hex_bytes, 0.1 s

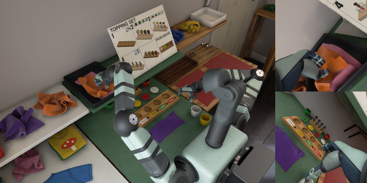R 280 985 983, 0 100 -1, -68 0 74, 81, tips 13 -11 103, 18 87 105, 3 90 106, -10 91 103. L -178 768 861, -10 99 11, 66 14 -73, 20, tips 13 -23 105, 18 -56 105, 4 -56 105, -11 -56 102. Base. Camera 1165, -1 69 73, 100 1 0

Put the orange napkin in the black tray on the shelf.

8008008008008008000108008008008008008008008008008008008007FB7FD7B4800800800AF28008008008008008008008008008007EC800800800800
